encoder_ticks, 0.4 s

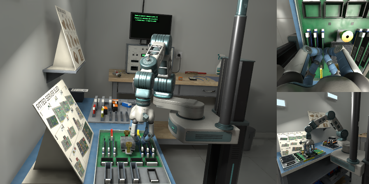R joints 30 -96 29 97 -1 54 112, 368 292 48, -1 0 -100, 71 -71 -1, 10, tips 0 -14 157, 15 0 157, 0 15 157, -14 0 157. Torso joints 575. Base. Camera 513 1277 486, -12 -97 -22, -99 11 7
2389,957,2375,3155,2038,2666,3317,10,0,-14,157,15,0,157,0,15,157,-14,0,157,575,0,0,2048

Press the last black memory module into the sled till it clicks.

2390,957,2374,3156,2038,2665,3317,14,0,-17,157,16,0,157,0,16,156,-16,0,157,575,0,0,2048
